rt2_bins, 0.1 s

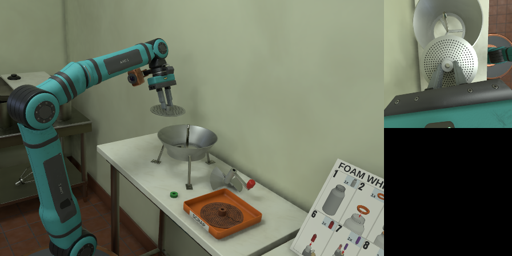R 448 171 234, 19 -33 -93, -87 -50 0, 25. Camera 67 -1234 725, 31 88 -37, 95 -30 7

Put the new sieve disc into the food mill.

0 136 111 131 128 128 128 225
